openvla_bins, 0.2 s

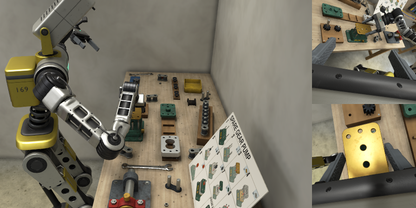R -110 26 1449, -1 42 91, 100 2 0, 81. L -338 -291 1554, 68 69 -25, -39 5 -92, 110. Base. Camera 826, 2 -88 -47

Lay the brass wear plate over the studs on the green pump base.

129 130 129 128 128 128 165 128 128 128 128 128 128 255 128 128 128
